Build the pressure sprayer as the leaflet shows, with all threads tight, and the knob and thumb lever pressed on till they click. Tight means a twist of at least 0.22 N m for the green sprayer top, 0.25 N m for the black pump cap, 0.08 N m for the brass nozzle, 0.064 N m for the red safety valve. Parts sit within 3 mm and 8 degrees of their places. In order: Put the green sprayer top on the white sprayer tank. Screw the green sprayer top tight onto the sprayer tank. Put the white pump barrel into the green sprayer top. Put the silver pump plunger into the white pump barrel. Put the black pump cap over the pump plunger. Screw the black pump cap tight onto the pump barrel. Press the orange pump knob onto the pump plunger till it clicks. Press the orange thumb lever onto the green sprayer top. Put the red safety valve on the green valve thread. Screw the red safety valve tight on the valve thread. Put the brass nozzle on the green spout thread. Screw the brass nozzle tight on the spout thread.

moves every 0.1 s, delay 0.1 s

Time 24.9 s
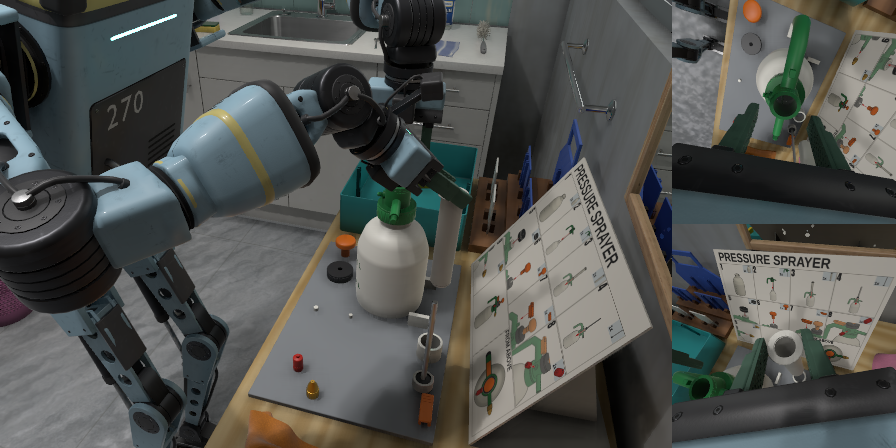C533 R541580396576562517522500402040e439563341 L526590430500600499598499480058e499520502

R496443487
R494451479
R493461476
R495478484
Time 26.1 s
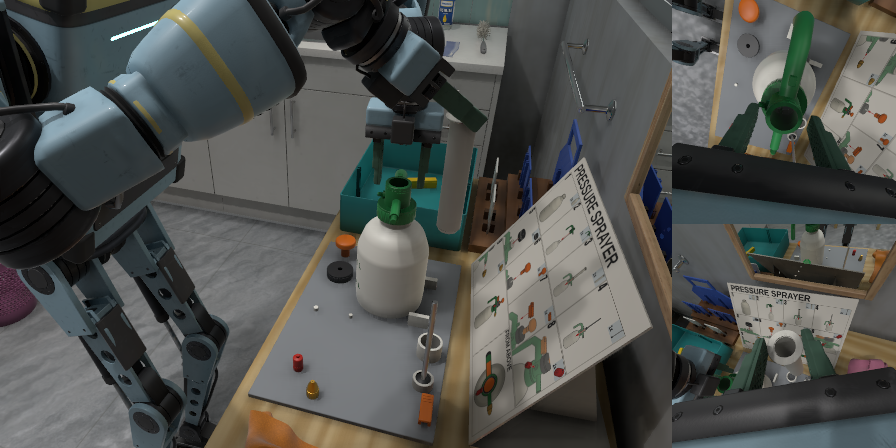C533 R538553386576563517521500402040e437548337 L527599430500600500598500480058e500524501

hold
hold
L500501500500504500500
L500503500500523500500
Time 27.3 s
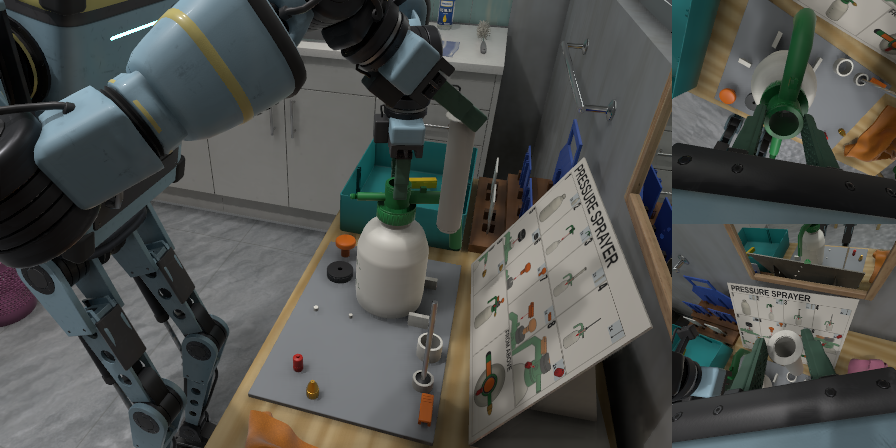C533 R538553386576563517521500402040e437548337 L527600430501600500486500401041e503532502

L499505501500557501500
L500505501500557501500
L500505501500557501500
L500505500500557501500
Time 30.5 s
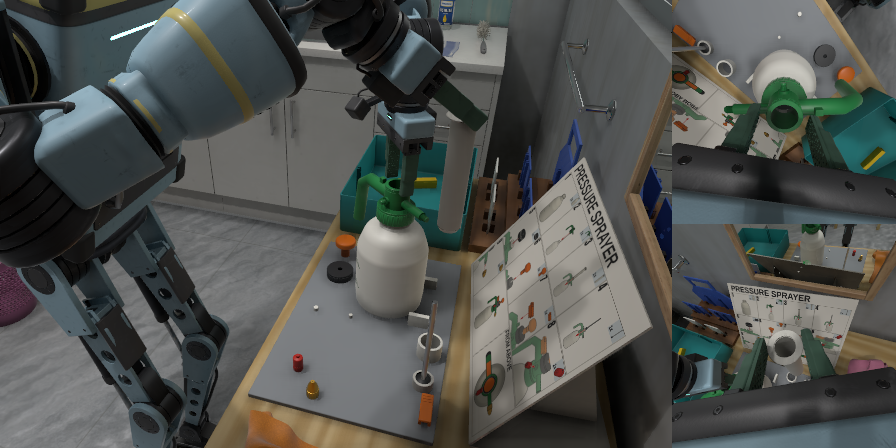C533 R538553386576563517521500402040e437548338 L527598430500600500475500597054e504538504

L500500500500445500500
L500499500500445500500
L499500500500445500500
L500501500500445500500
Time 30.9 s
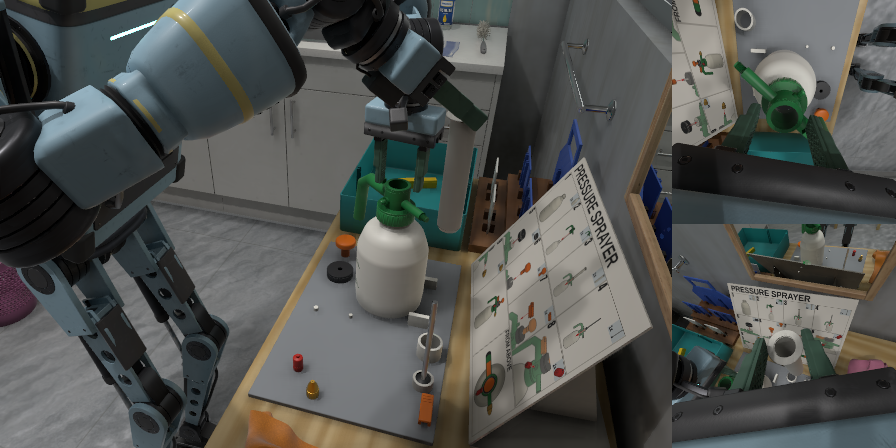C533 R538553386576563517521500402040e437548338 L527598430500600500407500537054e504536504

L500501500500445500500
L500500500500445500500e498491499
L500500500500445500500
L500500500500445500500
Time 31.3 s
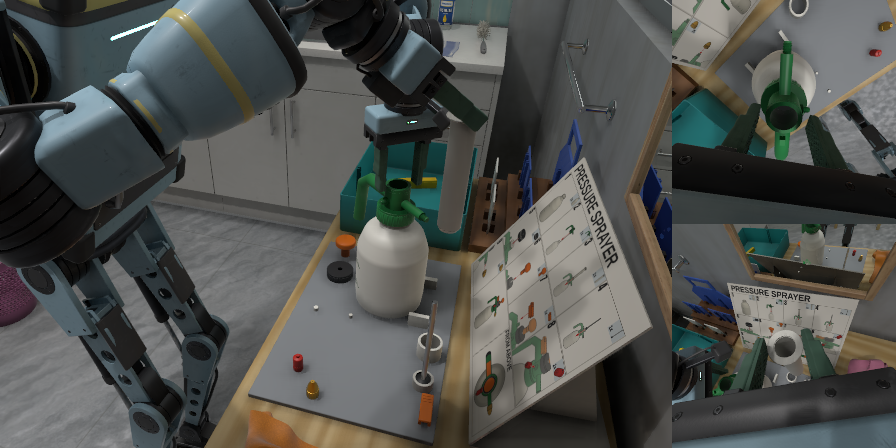C533 R538553386576563517521500402040e437548337 L527598430500600500410500457054e503533503

L500500500500449500500
L500500500500468500500
hold
L500500500500498500500
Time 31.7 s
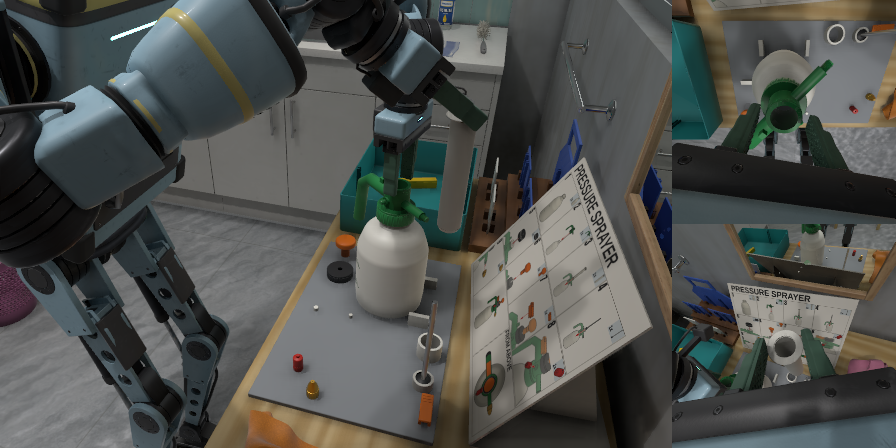C533 R538553386576563517521500402040e437548337 L527598430500600500449500414054e503531503

hold
hold
L500506500
L499510500500501500474
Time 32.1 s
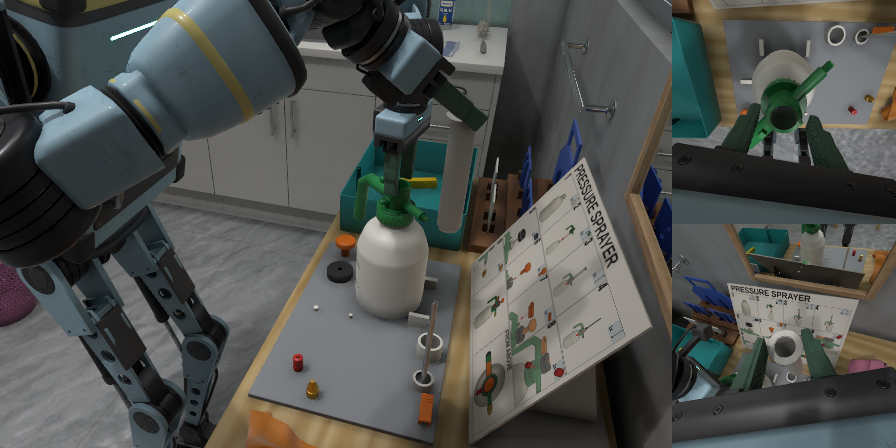C533 R538553386576563517521500402040e437548337 L527598430500600500450500413054e503531503

L499508500
L500503500
hold
L500501500500503499500
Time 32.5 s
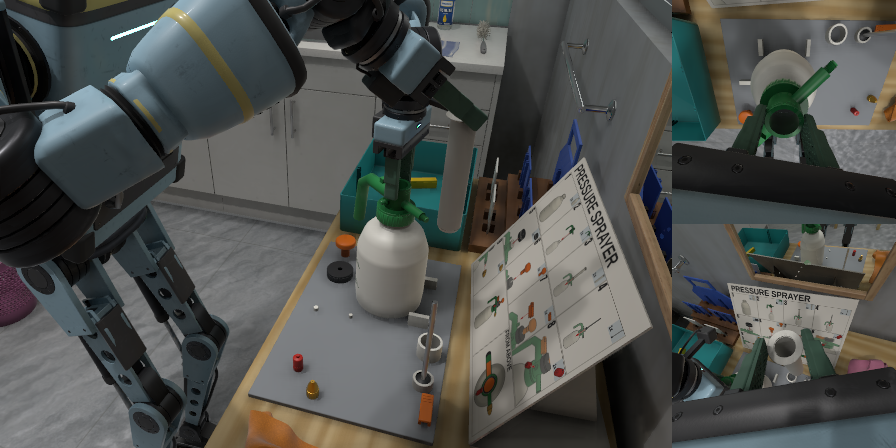C533 R538553386576563517521500402040e437548337 L526601430500600500449500414041e503532503

L500503500500522499500
L501505500500542500500
L501505501500552500500
L500505501500554499500
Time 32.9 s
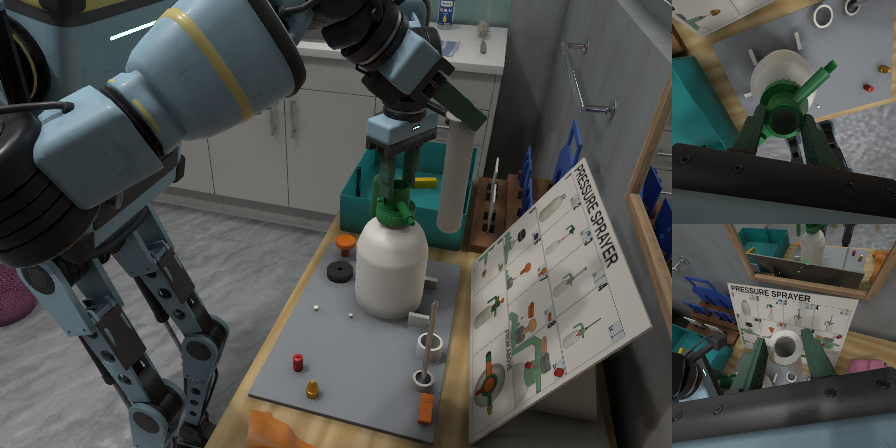C533 R538553386576563517521500402040e437548337 L526601430500600500419500442041e503534503

L501505501500554499500
L501505501500553500500
L501505501500554500500e501504501
L500505501500554500500
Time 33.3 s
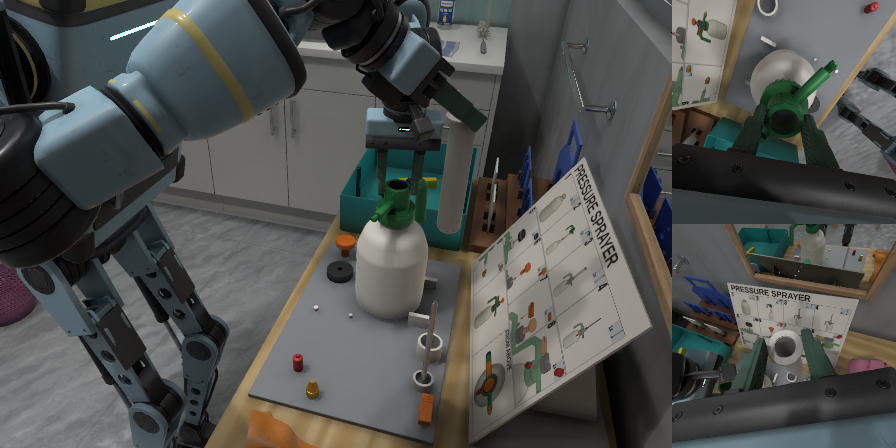C533 R538553386576563517521500402040e437548337 L526601430500600500400500508041e504537504

L500505501500554500500
L500505501500554500500
L500506501500554500500
L500506502500554500500
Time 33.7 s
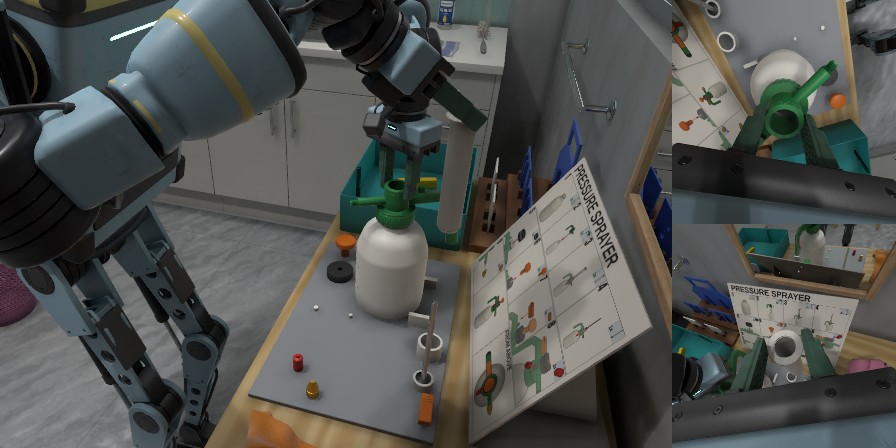C533 R538553386576563517521500402040e437548337 L526601430500600500445500583041e504538504

L500506502500554500500
L500506501500554500500
L500506501500554501500
L501506501500554501500e500503501
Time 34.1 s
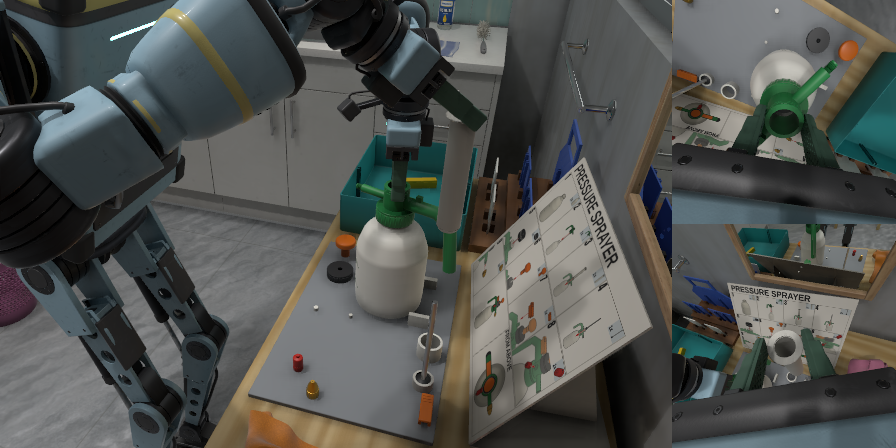C533 R538553386576563517521500402040e437548337 L526601430501600500522500598041e504540504

L501506501500554500500
L501506501500551500500
L501505501500538500500
L501504502500524500514
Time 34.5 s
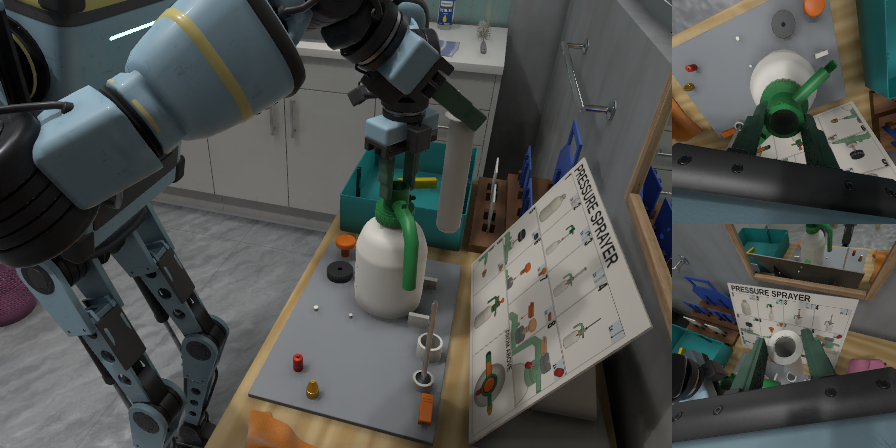C533 R538553386576563517521500402040e437548337 L526601430501600500583500556041e504541504

L501504502500511500513
hold
L500499500500501500500
L500498499500497500500
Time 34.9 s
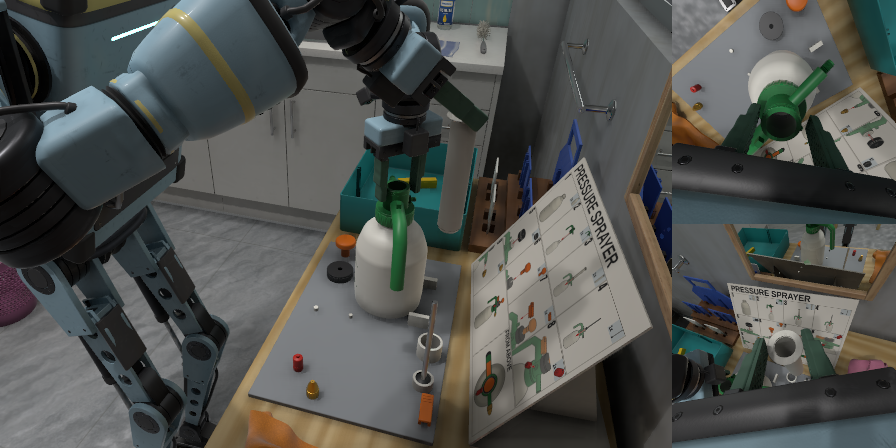C533 R538553386576563517521500402040e437548337 L527602431500600500590500543054e505542505

L500493499500477500500
L500488500500456500500
L500491500500446500500
L500497500500444500500
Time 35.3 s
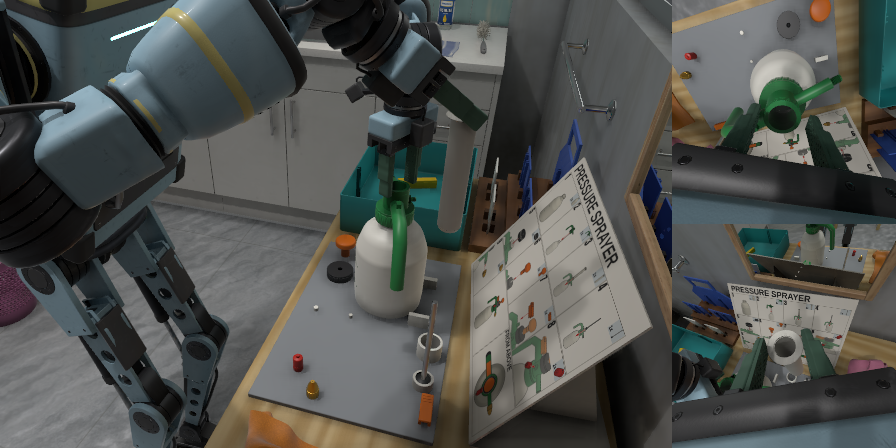C533 R538553386576562517521500402040e437548337 L526599430500600500563500577054e504540505

L500500500500444500500e499494500
L500500500500444500500
L499501500500444500500
L500501500500444500500
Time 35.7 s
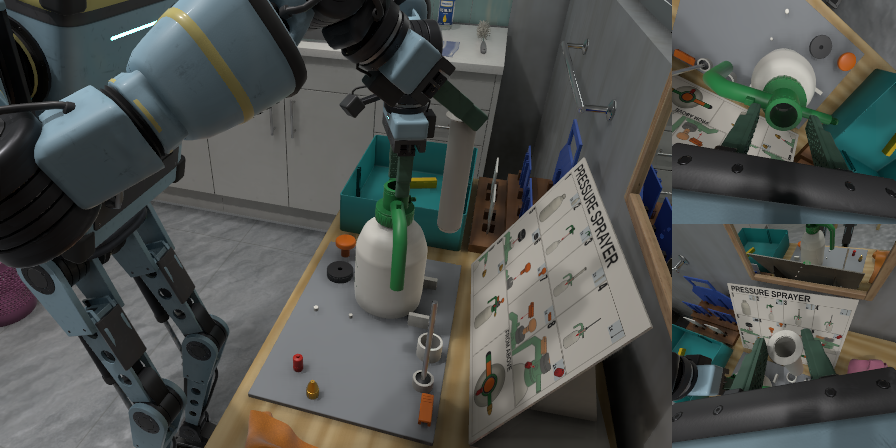C533 R538553386576563517521500402040e437548337 L526599430500600500484500599054e504538504

L500500500500445500500
L500500500499445500500e499493500
L500500500499444500500
L500500500500444500500
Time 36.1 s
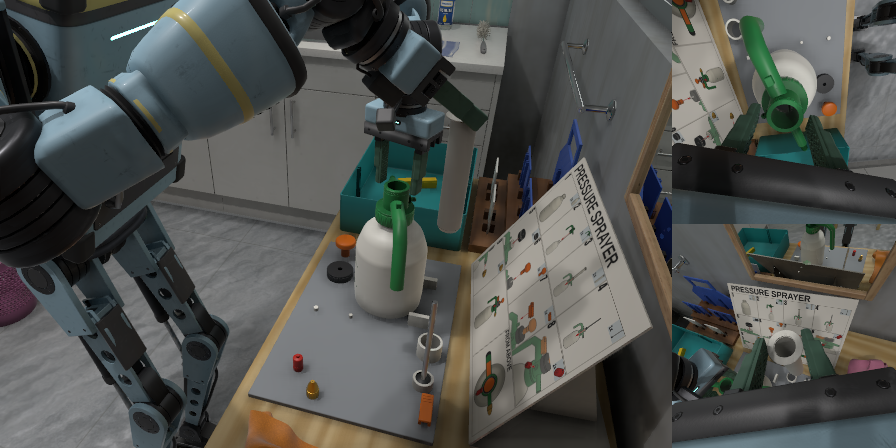C533 R538553386576562517521500402040e437548338 L526599430501600499416501554054e504536504

L500501500500444500500
L500500500500445500500
L500500500500444500500
L500500500500444500500e498492497
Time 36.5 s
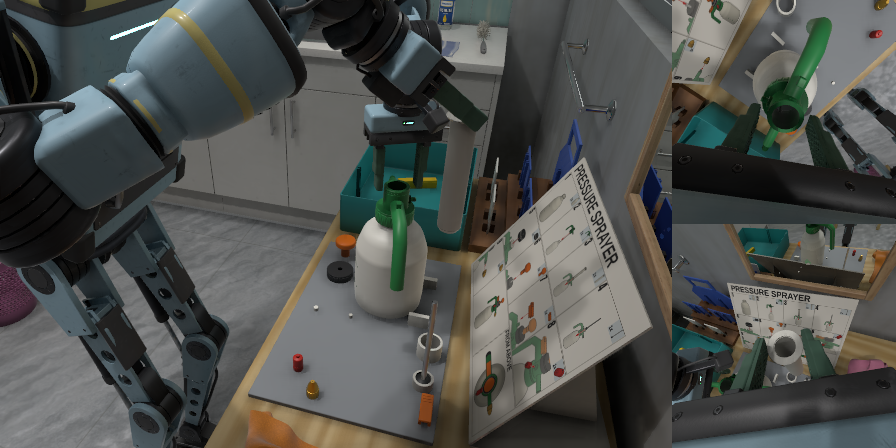C533 R538553386576563517521500402040e437548338 L526599430501600500403500474054e503534504

L500500500500444500500
L500500500500444500500
L500501500500444500500
L500500500500445500500
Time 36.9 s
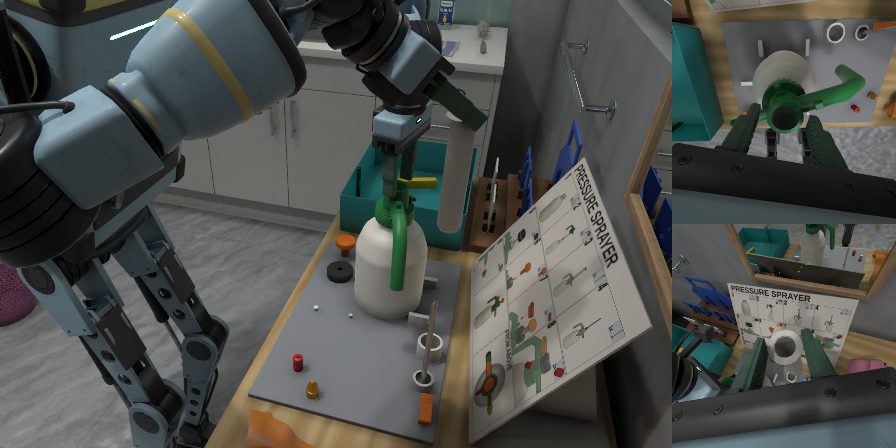C533 R538553386576563517521500402040e437548338 L526599430501600500456500410054e503531503

L500500500500445500500
L500500500500444500500e497491497
L500501500500444500500
L500500500500448500500
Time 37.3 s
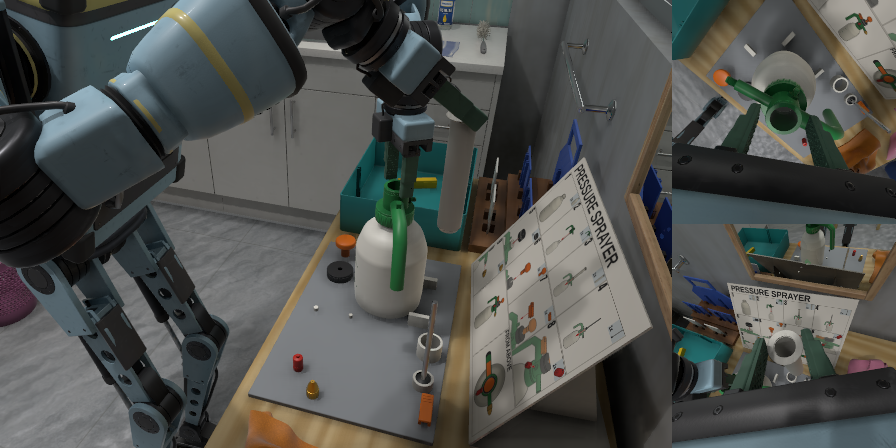C533 R538553386576563517521500402040e437548337 L526599430501600500537500407054e502528502

L500500500500468500500
L500500501500489500500
hold
hold
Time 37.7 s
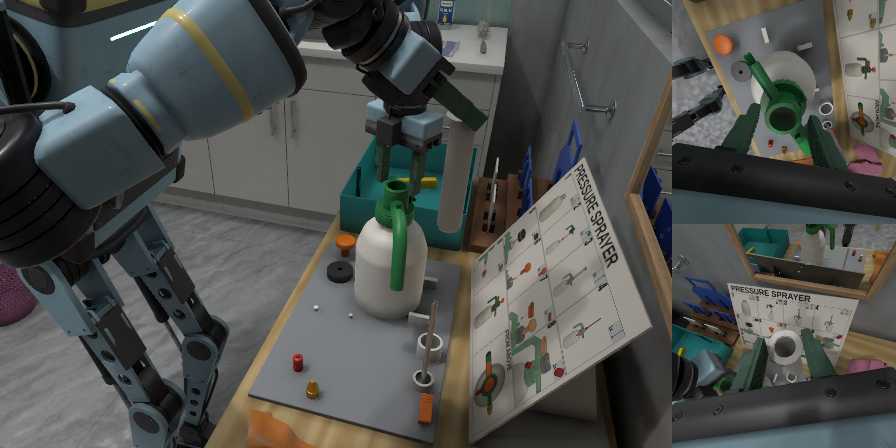C533 R538553386576563517521500402040e437548337 L526599430501600500570499429054e501526501

L499506499500500500500
L498511499500500500474
L498509499
hold
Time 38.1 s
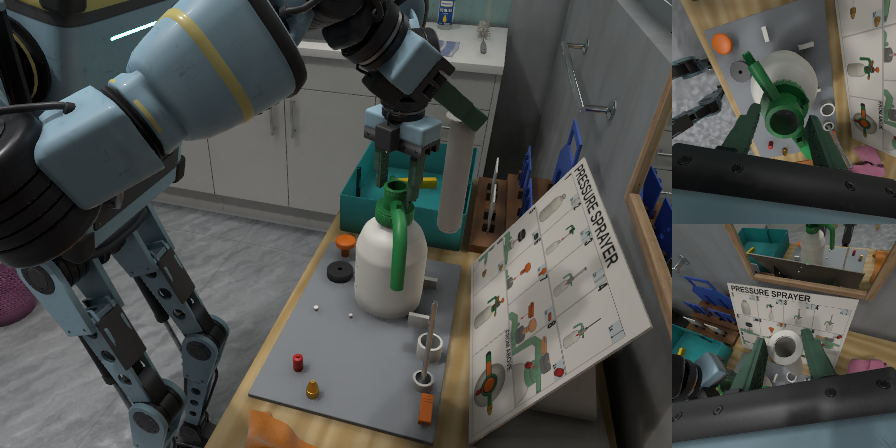C533 R538553386576563517521500402040e437548337 L526602430501600500570500428046e501527501

L500501500
L500501500500504500500
L500503500500523500500
L500504500500544500500
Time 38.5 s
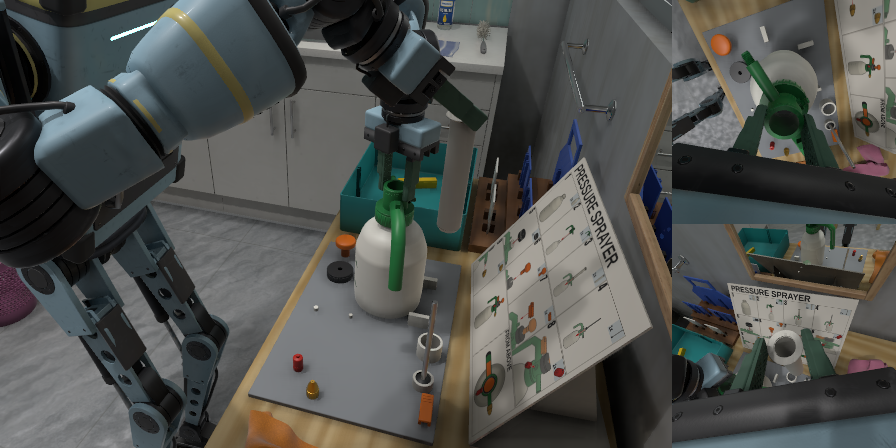C533 R538553386576563517521500402040e437548337 L526602430501600500565500424040e501527501

L500505500500554500500
L500505500500557500500
L500505500500557500500e502507502
L500505500500557500500e502506501
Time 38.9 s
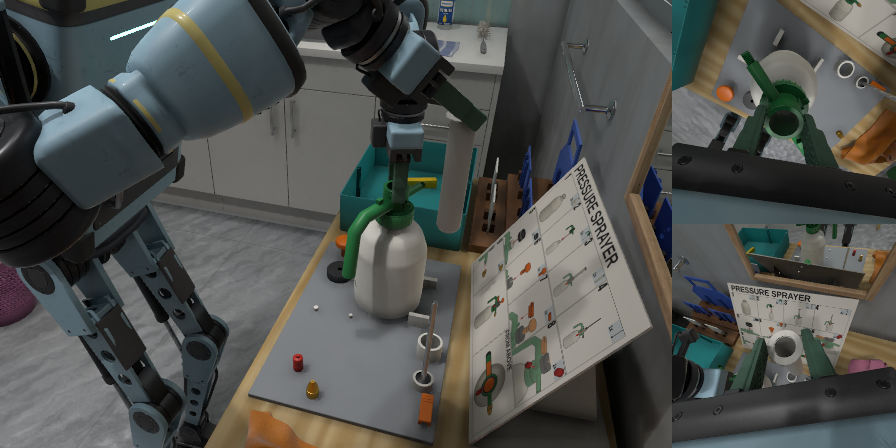C533 R538553386576563517521500402040e437548337 L526602430501600500491500400040e502531502

L500505500500557500500
L500505500500556500500
L500509500500556500500
L500512500500557500500
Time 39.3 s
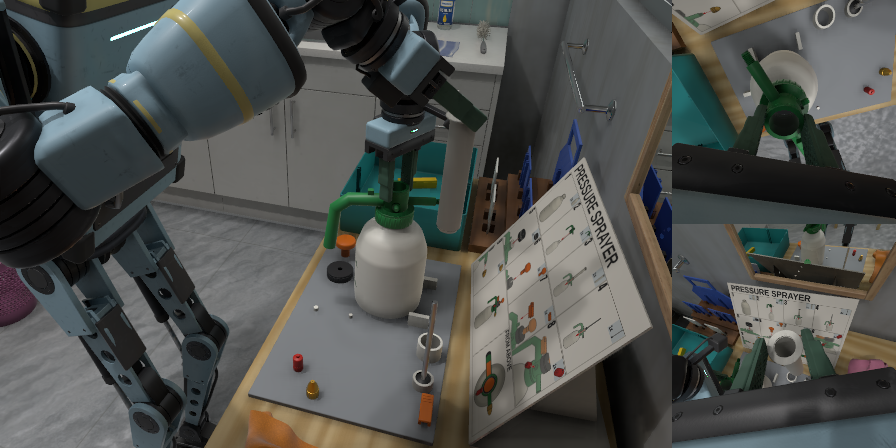C533 R538553386576563517521500402040e437548337 L526602430501600500426500432040e503533503

L500513500500557500500
L500513500500557500500
L500513500500557500500
L500513500500556500500e501508501
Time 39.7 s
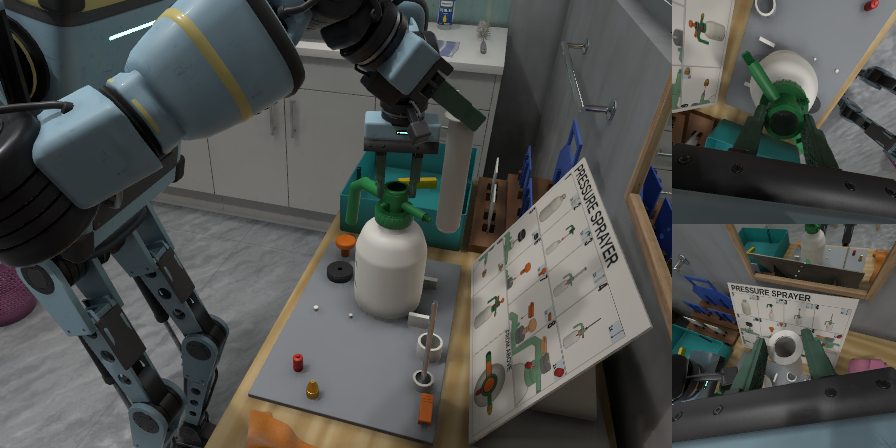C533 R538553386576563517521500402040e437548337 L526602430500600500402500520040e504537503

L500513500500548500500
L500513500500539500500
L500513500500531500500
L500513500500524500500
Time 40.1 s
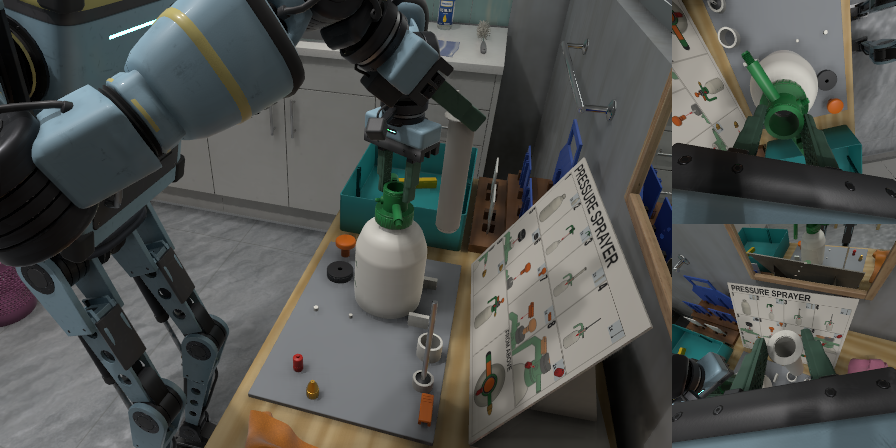C533 R537553386576563517521500402040e437548338 L526602430500600500435500576040e504538503

L500513500500514500500
hold
hold
L500506500500501500514
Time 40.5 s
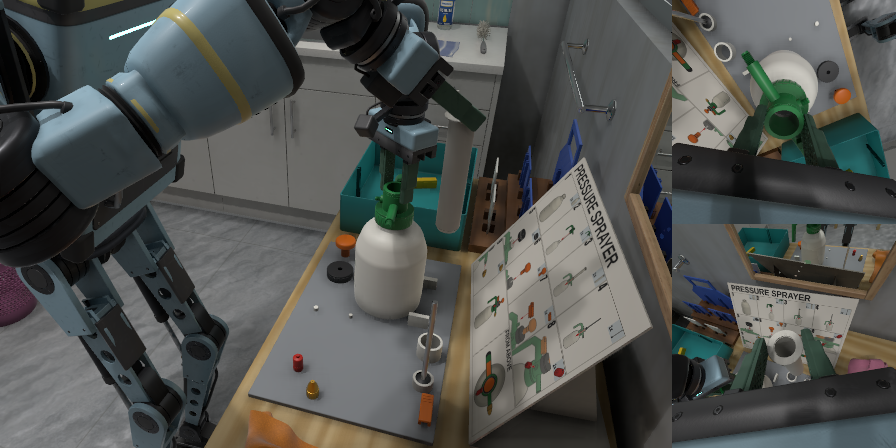C533 R537553386576563517521500402040e437548338 L526602430500600500447500585040e504539503

L500501500500500500500
L500499499500500500500
L500493500
L497487501500502500500
